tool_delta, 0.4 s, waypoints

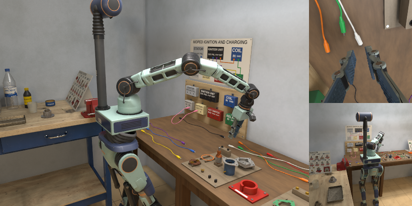R 452 517 1287, -17 95 25, -82 0 -57, 23. Base. Camera 599, 0 25 97, 100 0 0

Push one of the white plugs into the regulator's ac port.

R502500507498499497497 B500500500
